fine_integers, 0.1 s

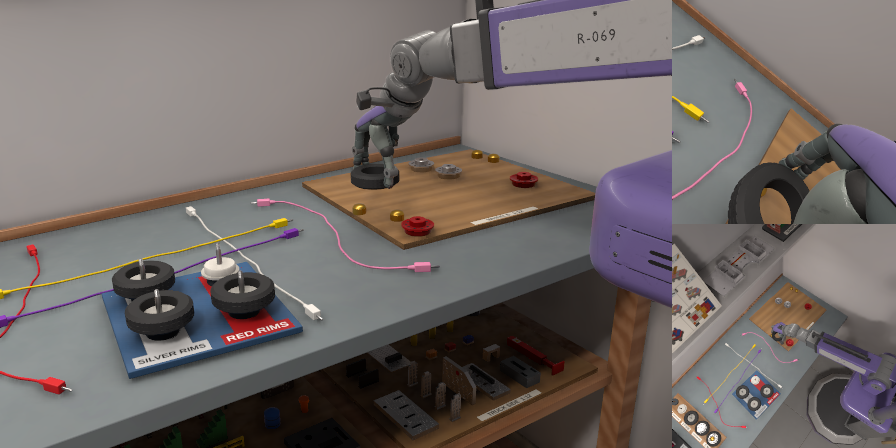R 672 25 101, 0 -1 -100, 99 -13 0, 76, tips 15 2 122, 24 93 122, 6 92 123, -8 29 64, -17 31 56. Base. Camera -196 693 447, 77 -52 -37, -57 -82 -3
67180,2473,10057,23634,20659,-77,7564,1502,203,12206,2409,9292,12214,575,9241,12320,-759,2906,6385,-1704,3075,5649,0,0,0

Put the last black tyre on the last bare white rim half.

66469,7971,10302,22859,21594,16,6076,1522,1410,12211,2325,8719,12308,581,8727,12315,-795,2927,6323,-1680,3084,5752,-1,1,0
